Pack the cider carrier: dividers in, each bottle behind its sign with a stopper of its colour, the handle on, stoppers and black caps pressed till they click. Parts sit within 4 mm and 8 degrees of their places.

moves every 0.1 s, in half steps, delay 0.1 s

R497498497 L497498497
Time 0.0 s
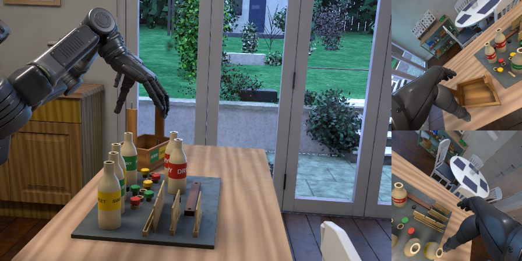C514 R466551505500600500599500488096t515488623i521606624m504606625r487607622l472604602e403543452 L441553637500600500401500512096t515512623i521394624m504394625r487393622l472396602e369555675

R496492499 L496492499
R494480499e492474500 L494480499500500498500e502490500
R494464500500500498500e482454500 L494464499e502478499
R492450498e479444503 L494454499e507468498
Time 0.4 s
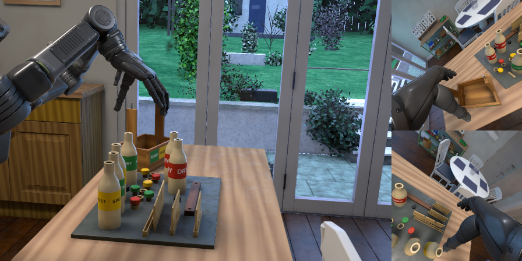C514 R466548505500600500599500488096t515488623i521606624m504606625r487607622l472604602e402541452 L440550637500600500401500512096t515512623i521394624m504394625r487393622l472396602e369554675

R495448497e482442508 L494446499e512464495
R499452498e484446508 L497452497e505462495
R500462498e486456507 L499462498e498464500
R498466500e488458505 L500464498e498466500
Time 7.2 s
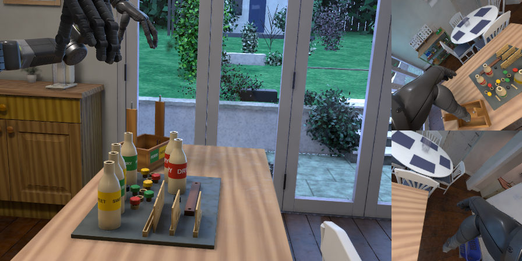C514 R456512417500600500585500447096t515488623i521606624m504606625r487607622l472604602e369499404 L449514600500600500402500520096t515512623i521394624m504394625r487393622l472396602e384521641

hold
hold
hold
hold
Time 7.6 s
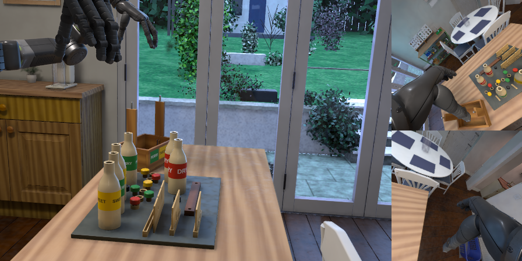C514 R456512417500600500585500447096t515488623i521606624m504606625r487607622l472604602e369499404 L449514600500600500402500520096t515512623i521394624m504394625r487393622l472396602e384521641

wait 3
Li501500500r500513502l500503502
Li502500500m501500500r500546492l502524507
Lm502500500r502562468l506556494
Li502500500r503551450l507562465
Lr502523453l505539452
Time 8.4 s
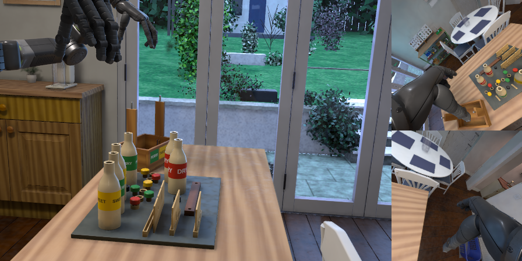C514 R456512417500600500585500447096t515488623i521606624m504606625r487607622l472604602e368499404 L449514600500600500402500520096t515512623i523395624m505394625r487437614l474422609e384521641

Ll501511465
Lr500500491l500498486
Lt500499500i500503501m500501500r500499497l500499495
L501504482t500494501i500510501m500507500l501500497
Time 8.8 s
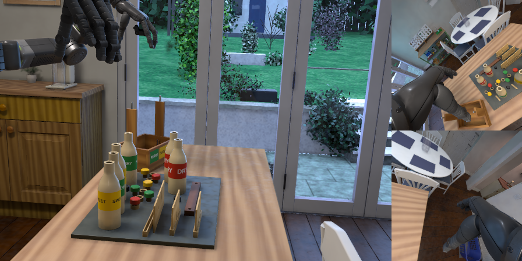C514 R456512417500600500585500447096t515488623i521606624m504606625r487607622l472604602e368499404 L449514600500600500402500520096t515512623i524395624m506394625r490460567l478461563e384521641

L509516461500498500500t500489501i500515501m500512500
L515534441t500485501i500512500m500512500
L520552428500496500500t500487500i500510499m500512500
L522564422t500488500i500511500m500512500
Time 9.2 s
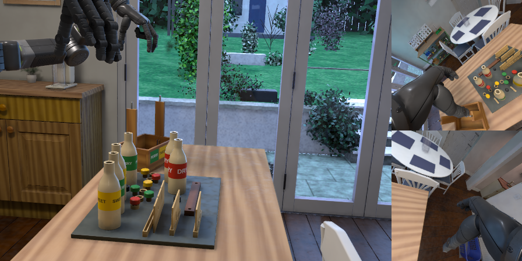C514 R456512417500600500585500447096t515488623i521606624m504606625r487607622l472604602e368499404 L450517595500600500402500519084t515504624i524407626m506403625r490460566l479461560e386522639

L522568422500496500500t500487500i500512500m500512500
L522570422500496500500t500486500i500513500m500512500
L521570424t500488500i500512500m500512500
L520570425499496497500t500490500i500512500m500512500
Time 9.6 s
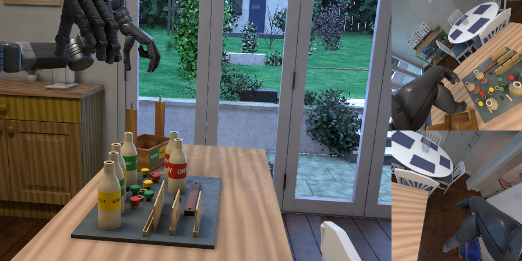C514 R456512417500600500585500447096t515488623i521606624m504606625r487607622l472604602e368499404 L456533577499600500401499516050t515486624i524422625m506419625r490460566l479461560e393527634

L521570424t500491500i500512500m501512500
L521570424500496500500t500491500i500505500m501512500e536524461
L522570425500496500500t500491500i500505500m500505500e538522457
L521570426500496500500t500497500m500504500e536530452
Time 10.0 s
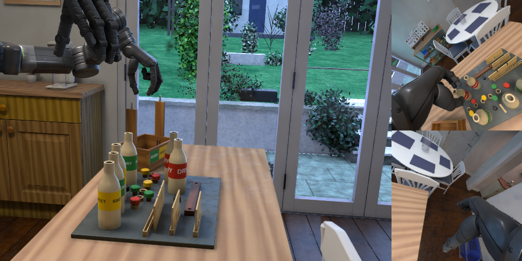C514 R456512417500600500585500447096t515488623i521606624m504606625r487607622l472604602e368499404 L461549560500600500401500514024t515474624i524436625m507434626r490460566l479461560e400533626

L521572426500496500500t500498500i500501500e536532449
L521568424498496499500t501491497i499506498m500507498r500500499l500500499e532530447
L520572425500496500500t500499500i500501500m500501500r501500500l501500500e531536441
L521570426501496498500t501491498i499505499m500504498r500500499l500500499
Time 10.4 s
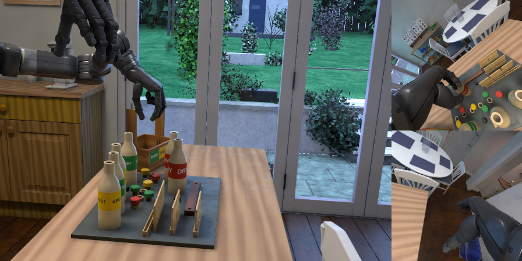C514 R456512416500600500585500447096t515488623i521606624m504606625r487607622l472604602e368499404 L466565544499600500401499511015t515469624i524439625m507438625r490460566l479461560e408539615

L521572426499496497500t499503501i500497501m500498501r500500501l500500501
L521572426498496499500
L520572428500496500500
L519572430501496498500
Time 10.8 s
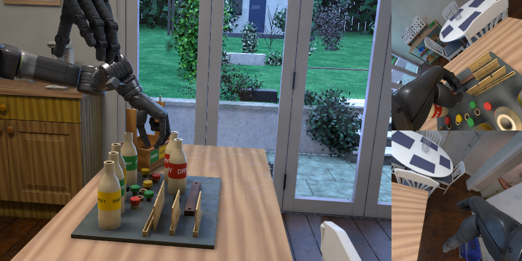C514 R456512416500600500585500447096t515488623i521606624m504606625r487607622l472604602e368499404 L472580528500600500400500508012t515466624i523439625m506439625r490460566l479461560e414547601

L520570433m500499500
L515560448498498499500
L509546466498498499500e504514463
L505524484
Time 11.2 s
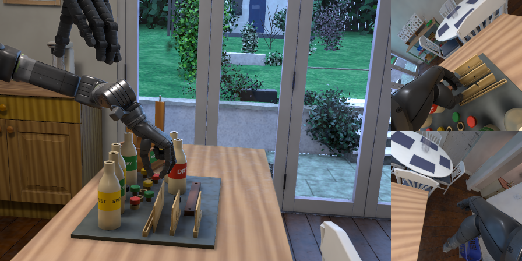C514 R456512416500600500585500447096t515488623i521606624m504606625r487607622l472604602e368499404 L476596514500600500400500506015t515468624i523438625m506438625r490460566l478461560e416554587

hold
L498498503
L498498503
hold
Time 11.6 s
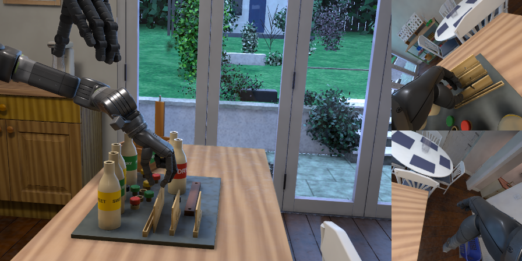C514 R456512416500600500585500447096t515488623i521606624m504606625r487607622l472604602e368499404 L477599512500600500400500505015t515468624i523438625m506438625r490460566l478461560e416554585

hold
hold
L496496502
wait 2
L503508502500498500500
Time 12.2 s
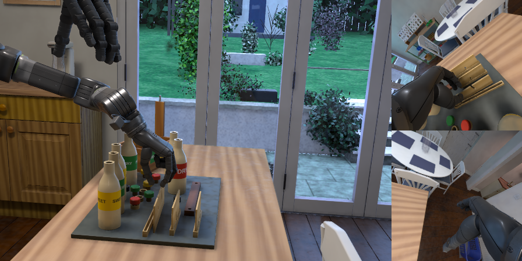C514 R456512416500600500585500447096t515488623i521606624m504606625r487607622l472604602e368499404 L476599512500600500400500505015t515468624i523438625m506438625r490460566l478461560e416554585

L507518504
L505526503
L502526501t500498500i500503500m500503500
L497524501t500496500i500505500m500505500
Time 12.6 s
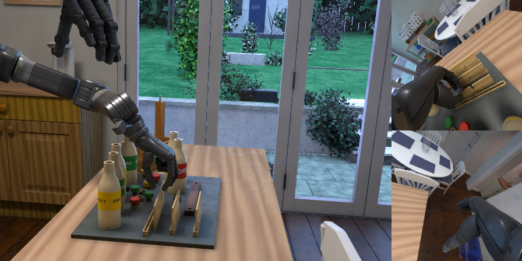C514 R456512416500600500585500447096t515488623i521606624m504606625r487607622l472604602e368499404 L478603512500600500400500504015t515468624i523438625m506438625r490460566l478461560e416556584

L497520501i500505500m500505500
L497512501t500496500i500505500m500505500
Lt500496500i500505500m500505500
Li500506500m500505500
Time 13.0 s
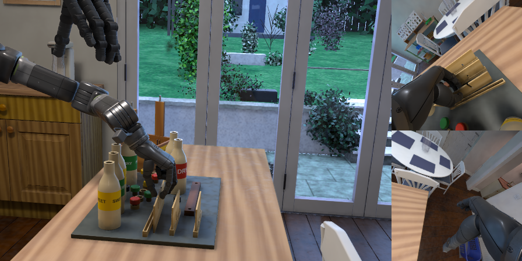C514 R456512416500600500585500447096t515488623i521606624m504606625r487607622l472604602e368499404 L478607512500600500400500505006t515464624i523443626m506443625r490460566l478461560e415558584

Lt500496501i500505500m500505500
Lt500497499i500502499m500502499r500500499l500500499
Lt501491496i499503497m499503497r500500497l501500498
Lt502485494i498505497m499505496l501500497
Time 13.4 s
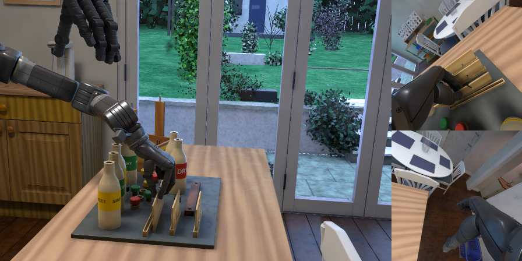C514 R456512416500600500585500447096t515488623i521606624m504606625r487607622l472604602e368499404 L478607512500600500400500505001t515463625i524447626m507447626r490460566l478461560e415558584

Lr500500497
Li499507498m500506497r500500497l501500497
Lr500500497
L499492502r500500497l501500498
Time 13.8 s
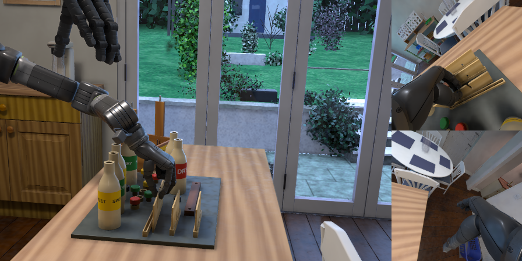C514 R456512416500600500585500447096t515488623i521606624m504606625r487607622l472604602e368499404 L478607512500600500400500505000t515461624i523447625m506447625r490460563l479461557e415558584

L499468502r500500497l500500498
L499438502
L499412502500502500500r500499497l500500498
L497396505500506500500e515450509
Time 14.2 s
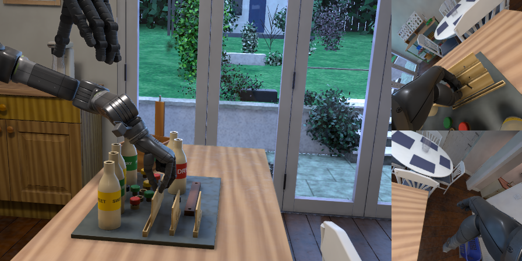C514 R456512416500600500585500447096t515488623i521606624m504606625r487607622l472604602e368499404 L478601512500600500400500504000t515461624i524447625m507447625r490460559l479461554e416555584

L495390511500508500500e514446515
L495392520501508498500r499499498l500499499e509450520
L491396534501506498500e504454528
L491402550498506499500e497458543
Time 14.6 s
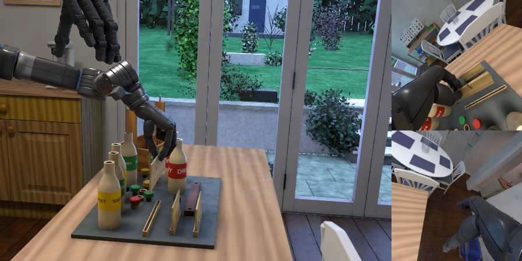C514 R456512416500600500585500447096t515488623i521606624m504606625r487607622l472604602e368499404 L477579514501600500400501509000t515461624i524447625m507447625r490459557l479461553e418545587

L486420569498508499500r500498499l500499499
L482438587500508500500
L481462601500508500500
L480482607500508500500
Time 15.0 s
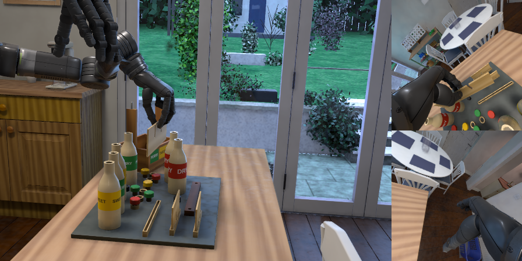C514 R456512416500600500585500447096t515488623i521606624m504606625r487607622l472604602e368499404 L475562528502600500401502515000t515461624i524447625m507447625r490457556l478459551e416538600

L480500607500508500500
L480510607500506500500
L479520604500506500500e432500590
L479522604498508499500
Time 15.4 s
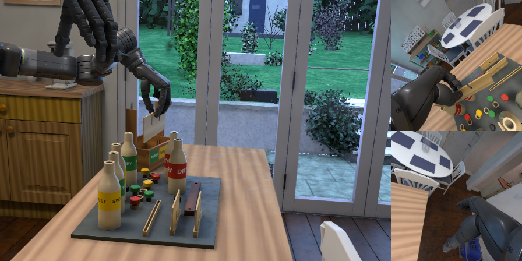C514 R456512416500600500585500447096t515488623i521606624m504606625r487607622l472604602e368499404 L471561551503600499402503520000t515461624i524447625m507447625r490457556l478459551e405539620

L479524604500508500500
L481524605501508498500
L482524604501508498500
L483522605498506499500
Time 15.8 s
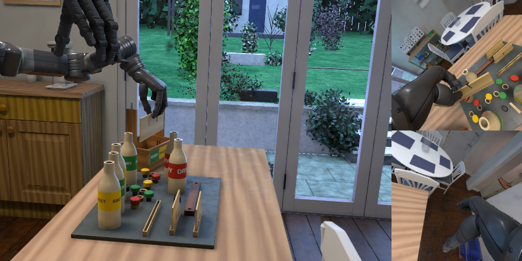C514 R456512417500600500585500447096t515488623i521606624m504606625r487607622l472604602e368499404 L467566574503600499403504526000t515461624i524447625m507447625r490457556l478459551e389537636

L483522605498506499500
L485522606500506500500
L488524605500508500500
L489524603501508498500
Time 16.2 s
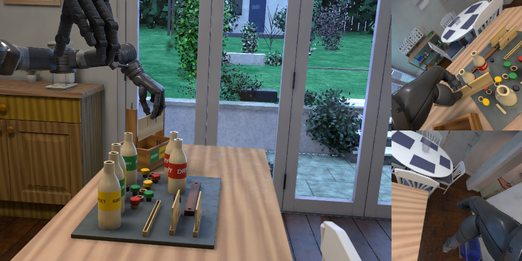C514 R456512417500600500585500447096t515488623i521606624m504606625r487607622l472604602e368499404 L464572596504600498405504530000t515461624i524447625m507447625r490457556l478459551e373532646

L491524604501508498500
L493524604501506498500
L497526601499506497500
L497528594499508497500
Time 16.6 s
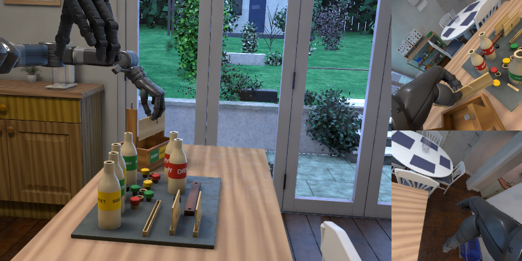C514 R456512417500600500585500447096t515488623i521606624m504606625r487607622l472604602e368499404 L462577616505600498407505535000t515461624i524447625m507447625r490457556l478459551e363527650

L497526571
L497522543
L498514520502502501500
hold
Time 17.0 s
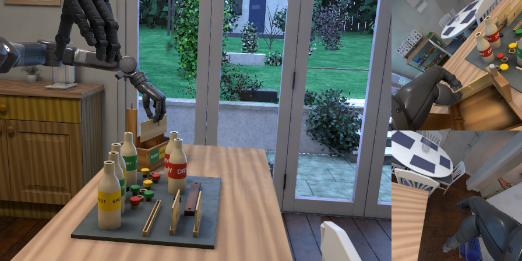C514 R456512417500600500585500447096t515488623i521606624m504606625r487607622l472604602e368499404 L462584635506600497408506539000t515461624i524447625m507447625r490457556l478459551e361526650

Lt503487495i498507497m499506498l500499500
L499496497
L497496498
L486500503500498500500
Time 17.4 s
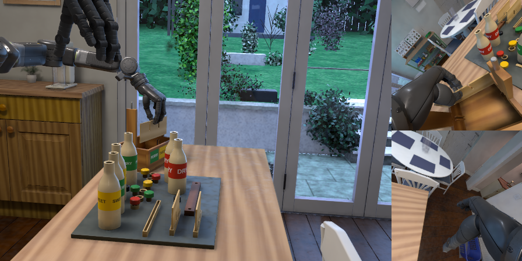C514 R456512417500600500585500447096t515488623i521606624m504606625r487607622l472604602e368499404 L462585636505600498408506540000t516461624i524448625m507447626r490457556l478458551e362527650

L475506511501498503500
L468512514501498503500
L468516511
L477520507
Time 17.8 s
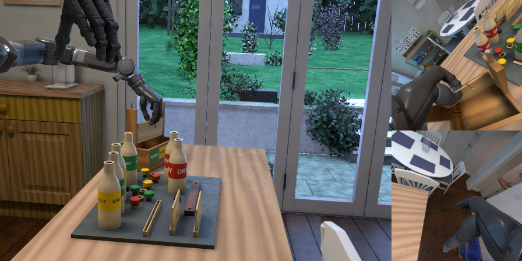C514 R456512417500600500585500447096t515488623i521606624m504606625r487607622l472604602e368499404 L458586638504600498408504538000t516461624i524448625m507447626r490457556l478458551e359524651

L487522502
L496514500
hold
hold
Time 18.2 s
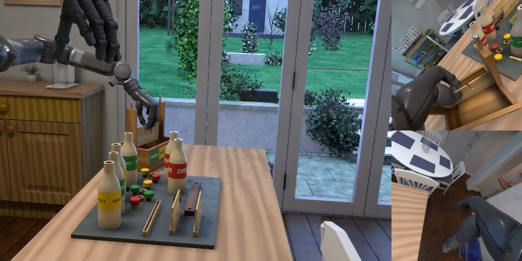C514 R456512417500600500585500447096t515488623i521606624m504606625r487607622l472604602e368499404 L455591639504600498408504538000t516461624i524448625m507447626r490457556l478458551e357523651

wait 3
L498496496
L499496495
hold
hold
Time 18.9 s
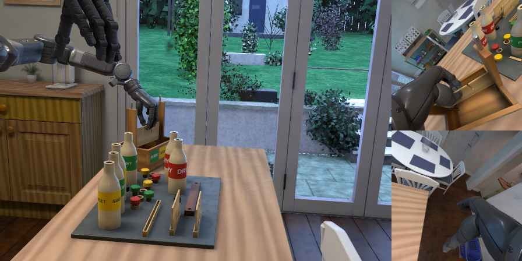C514 R456512417500600500585500447096t515488623i521606624m504606625r487607622l472604602e368499404 L455591639504600498408504538000t516461624i524448625m507447626r490457556l478458551e357523651

hold
L497500501499502497500
L495502504500502496500
L498504503500500496500
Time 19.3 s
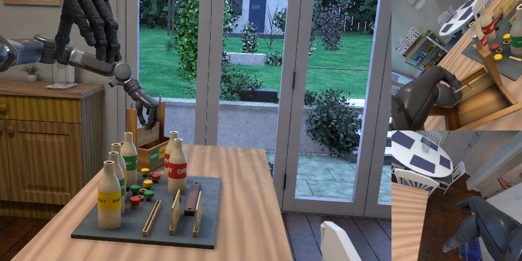C514 R456512417500600500585500447096t515488623i521606624m504606625r487607622l472604602e368499404 L455591639505600498408505539000t516461624i524448625m507447626r490457556l478458551e357523651

L498504499
L498506499
L498508499
L498510499
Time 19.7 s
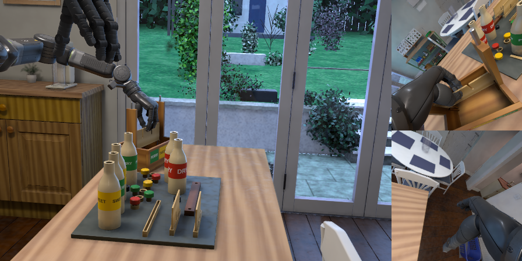C514 R456512417500600500585500447096t515488623i521606624m504606625r487607622l472604602e368499404 L455593639506600498408507539000t516461624i524447625m507447626r490457556l478458551e357523651

L498508499
L498504499
hold
hold
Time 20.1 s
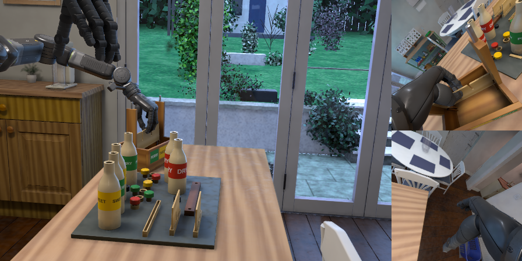C514 R455512416500600500585500447096t515488623i521606624m504606625r487607622l472604602e368499404 L455594639506600498408507539000t516461624i524447625m507447626r490457556l478458551e357523651

hold
L501512503t500487495m499506496
L501526503500498500500
L500536504499498502500
L500542504
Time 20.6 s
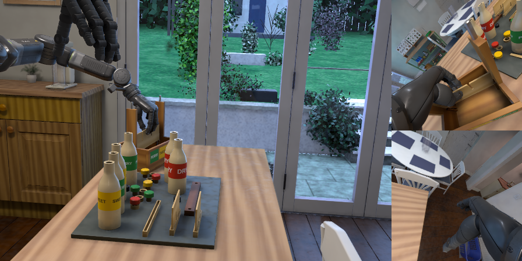C514 R455512416500600500585500447096t515488623i521606624m504606625r487607622l472604602e368499404 L455595639507600498408507539000t516461624i524448625m506447625r490457556l478458551e358524651

L499544502499498502500
L499542502499498502500
L497540501
L496548502498498503500t501490497i499504499m500504499
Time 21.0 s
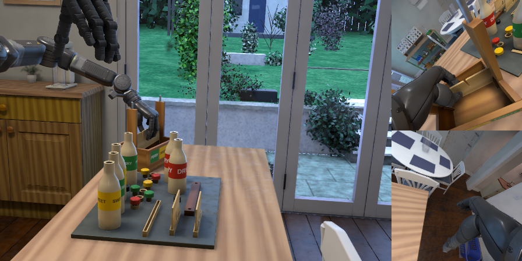C514 R455512416500600500585500447096t515488623i521606624m504606625r487607622l472604602e368499404 L455601640507600497408508537000t515462624i524448625m506448624r490456555l478458551e359526651

L503524502497498501500t501497499i499501499m500502499
Lt501500500i500499500m500500499
Lt500501500m500499500
Lt500502500i500498500m500498500
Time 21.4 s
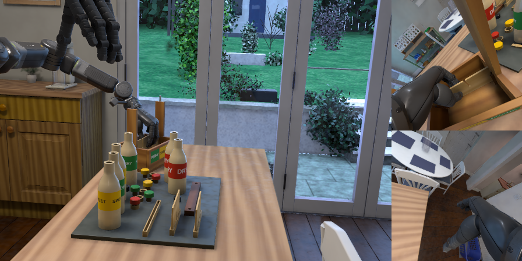C514 R456512417500600500585500447096t515488623i521606624m504606625r487607622l472604602e369499404 L455609640505600496407506537000t515463624i524447625m506447625r490457556l478458551e361528650

Lt500502500i500498500m500498500
Lt500503500i500497500m500497500
Lt500502500i500495500m500496500r500501502l500501501
Lt500501500r500502504l501502505
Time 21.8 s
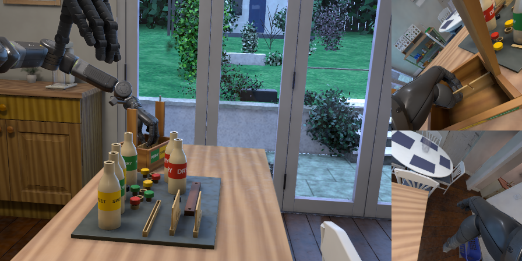C514 R456512417500600500585500447096t515488623i521606624m504606625r487607622l472604602e368499404 L455608640506600497407506536006t515465624i524445625m506444624r490457556l478458551e361528650

Li500496500m500497500r500503505l501501503
Lr500502506l501502505
Lr500500504l501501504
Lr500500504
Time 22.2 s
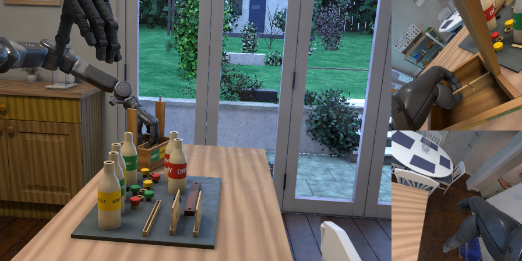C514 R456512417500600500585500447096t515488623i521606624m504606625r487607622l472604602e368499404 L455608640506600496407506536011t515466624i524440625m506440625r490460561l478460555e361528650

hold
Lr500500502l500500502
L498492499t500501500i500499500m500499500l500500501
L499466497r500500501
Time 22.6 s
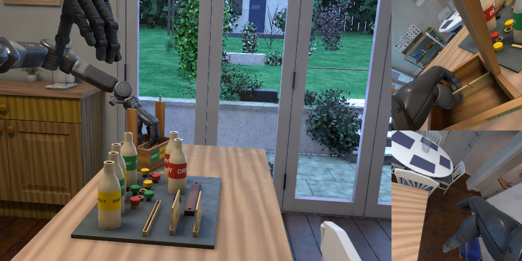C514 R456512417500600500585500447096t515488623i521606624m504606625r487607622l472604602e368499404 L455608640506600496407506536012t515466624i524440625m506440625r490460565l479461559e361528650

L499436495500498500500
L500408488499496502500
L503394476499494502500
L509394459499494502500
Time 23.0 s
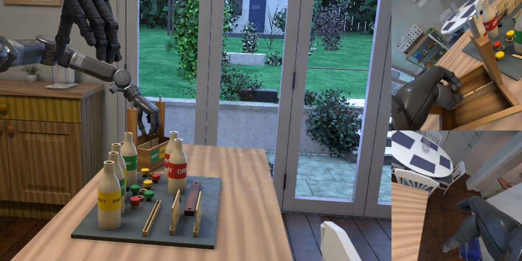C514 R456512417500600500585500447096t515488623i521606624m504606625r487607622l472604602e368499404 L456594639505600496406506535014t515467624i524439625m506439625r490460566l479461559e358524651

L515406441499494502500
L520424421496494502500
L525442405496494502500
L527460397499494502500
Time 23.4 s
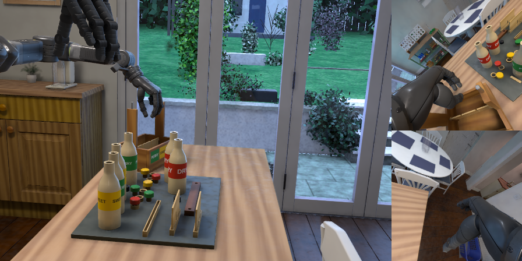C514 R456512417500600500585500447096t515488623i521606624m504606625r487607622l472604602e368499404 L459575625504600495405505530014t515467624i524439625m506439625r490460566l479461559e358523651

L528474393499494502500
L527486390497494501500e562536479
L527494390497494501500
L528496388499494502500
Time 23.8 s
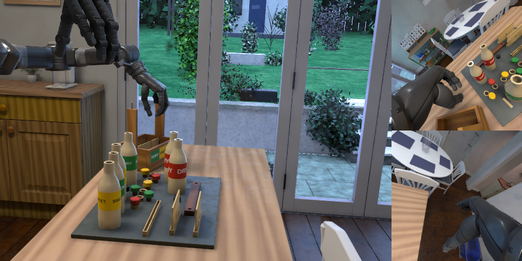C514 R456512417500600500585500447096t515488623i521606624m504606625r487607622l472604602e368499404 L465571602503600494404505526014t515467624i524439625m506439625r490460566l479461559e369531648

L527502390498492503500
L527502390
L527502390497494501500
L527504390499494502500
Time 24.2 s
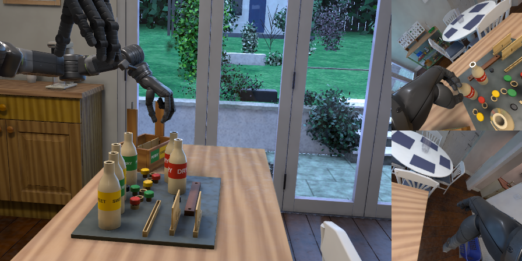C514 R456512417500600500585500447096t515488623i521606624m504606625r487607622l472604602e369499404 L472572579501600493402503522014t515467624i524439625m506439625r490460566l479461559e386539638

L527504390499494502500e573518430
L527502390499494502500e569512425
L527502390497492501500
L527506390497492501500
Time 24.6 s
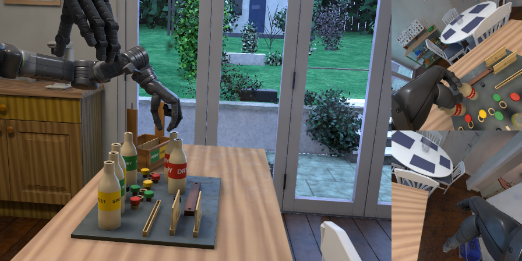C514 R456512417500600500585500447096t515488623i521606624m504606625r487607622l472604602e368499404 L477573558500600492402502517014t515467624i524439625m506439625r490460566l479461559e401543623

L526510392500494500500
L525518393500494500500
L526526396497494501500
L525540401497494501500
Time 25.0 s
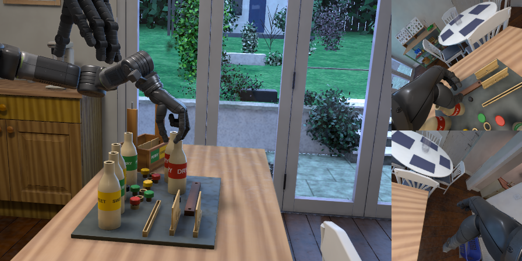C514 R456512416500600500585500447096t515488623i521606624m504606625r487607622l472604602e368499404 L484576532499600491401501511014t515467624i524439625m506439625r490460566l479461559e413546604

L522554410497494501500e521514415
L517572429
L512582449
L505576473
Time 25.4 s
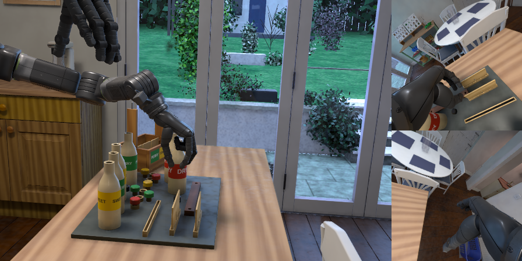C514 R456512416500600500585500447096t515488623i521606624m504606625r487607622l472604602e368499404 L489590514498599490400499508014t515467624i524439625m506439625r490460566l479461559e417550586

L501556491
L500528500
hold
hold
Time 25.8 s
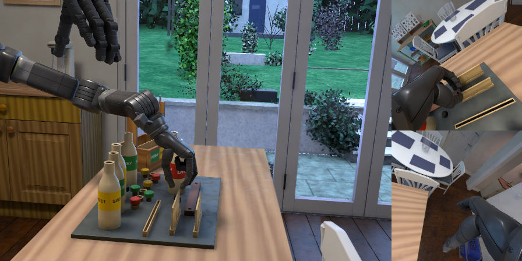C514 R456512416500600500585500447096t515488623i521606624m504606625r487607622l472604602e368499404 L490600511499599489400500508014t515467624i524439625m506439625r490460566l479461559e416555581

L498498503
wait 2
L498498503
L499498506
hold
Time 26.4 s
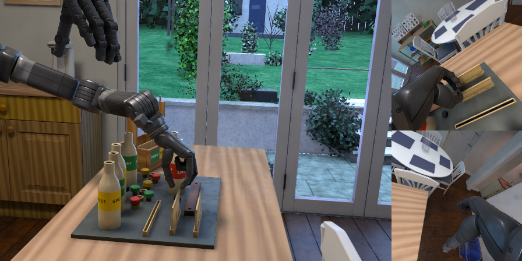C514 R456512416500600500585500447096t515488623i521606624m504606625r487607622l472604602e368499404 L490600511499599489400500508014t515467624i524439625m506439625r490460566l479461559e416555581

hold
hold
L496510500
L497522498t500498500i500502500m500501500
